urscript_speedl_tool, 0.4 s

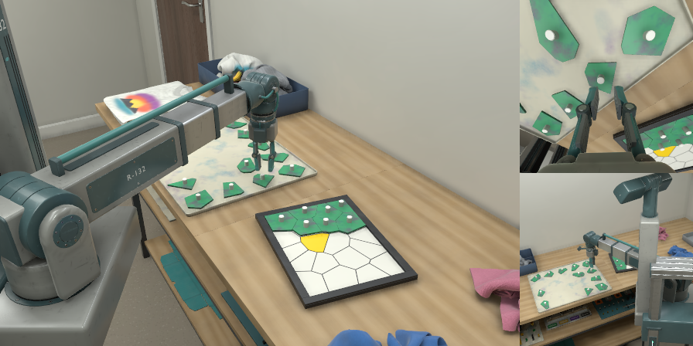R -10 681 1223, 0 100 -1, 98 0 -22, 24. Base. Camera 743, -2 50 87, 100 3 0

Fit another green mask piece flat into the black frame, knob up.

speedl(in_tool([0.005, -0.005, 0.019, 0.00, 0.00, 0.00]), a=5)
rq_move(191)
set_base([0.000, 0.000, 0.000])
